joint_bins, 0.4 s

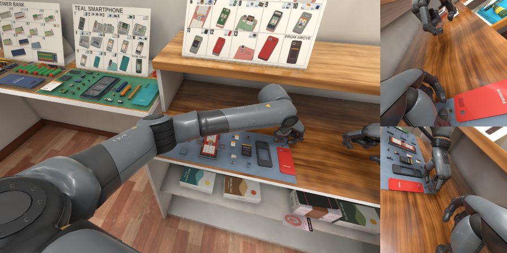R joints 32 61 -13 93 87 -78 -33, 609 -330 83, 0 0 -100, 59 81 0, 25, tips 17 18 107, 27 75 109, 6 44 75, -13 40 66. L joints 65 16 -57 73 61 -59 1, 632 -137 18, 0 0 -100, -49 87 0, 1, tips 17 -34 107, 25 -59 109, 6 -44 75, -13 -41 66. Torso joints 532. Base. Camera 125 31 507, 65 27 -71, 39 -92 0

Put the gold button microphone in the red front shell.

128 128 128 128 128 128 128 68 128 128 128 128 128 128 128 128 128 128 128 128 127 128 127 127 128 129 126 5 128 128 128 128 128 128 128 128 128 128 128 128 128 128 128 128
